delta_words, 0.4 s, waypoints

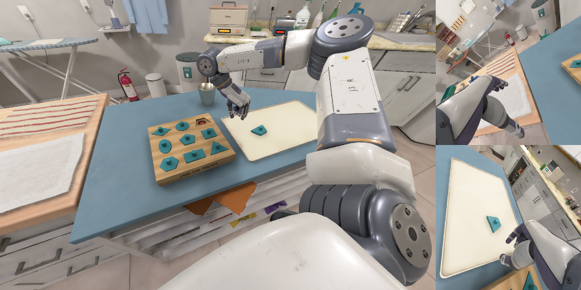R 80 352 491, 0 100 0, 95 0 -30, 15, tips 15 26 125, 15 68 125, 7 43 74, -10 40 66, -21 39 60. L -438 139 203, 0 100 0, 54 0 -84, 96, tips 15 12 123, 21 -106 124, 4 -106 125, -13 -107 122, -28 -104 102. Base. Camera 1392, 0 73 68, 100 0 0

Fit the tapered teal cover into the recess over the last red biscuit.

R right 109 down 29 away 10 cw 18 close 1t500499500i500499500m500500500r500500500l500501500 L right 0 tipaway 0 B500500500
